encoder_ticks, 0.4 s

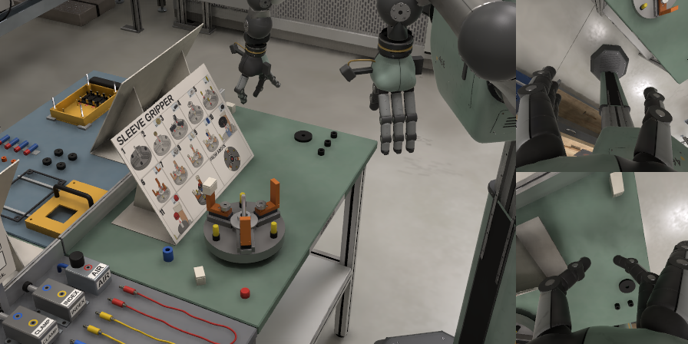R joints 100 75 -123 88 -63 -4 -117, 476 -572 121, 9 -11 -99, -76 -65 0, 33, tips 0 -26 145, 23 101 130, 0 25 146, -23 98 133. L joints 134 38 -87 140 -80 44 -73, 310 129 439, 0 0 -100, 0 -100 0, 126, tips 0 76 145, 23 -74 147, 0 -74 147, -23 -74 147. Torso joints 872. Base. Camera 697 1176 1119, -11 -80 -59, -99 14 -1
3188,2902,644,3052,1336,2003,716,33,0,-26,145,23,101,130,0,25,146,-23,98,133,3568,2485,1055,3642,1133,2554,1212,126,0,76,145,23,-74,147,0,-74,147,-23,-74,147,872,0,0,2048

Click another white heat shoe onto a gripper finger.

3079,2807,623,2743,1461,2166,459,34,0,-27,144,23,103,129,0,25,146,-23,101,130,3570,2486,1056,3640,1131,2557,1209,126,0,76,145,23,-74,147,0,-74,147,-23,-74,147,870,0,0,2048
